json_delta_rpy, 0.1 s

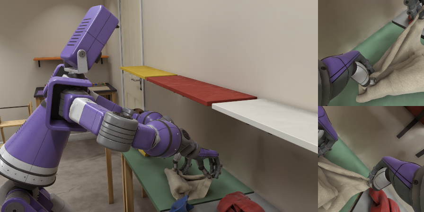R 540 -317 94, 26 -4 -97, 93 27 24, 0, tips 16 41 123, 20 55 125, 5 54 125, -12 51 122. L 496 -127 34, -17 0 -98, -98 -4 17, 16, tips 15 -31 125, 21 -61 125, 4 -64 125, -13 -64 122. Base. Camera 17 -1287 605, 31 93 -22, 95 -32 -2

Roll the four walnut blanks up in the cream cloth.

{"left": {"grip": 0.09, "thumb": {"thumb_x": 0.0, "thumb_y": -5.1, "thumb_z": -1.0}, "index": {"index_x": 0.0, "index_y": 3.2, "index_z": -0.5}, "middle": {"middle_x": 0.0, "middle_y": 2.2, "middle_z": -0.9}}}
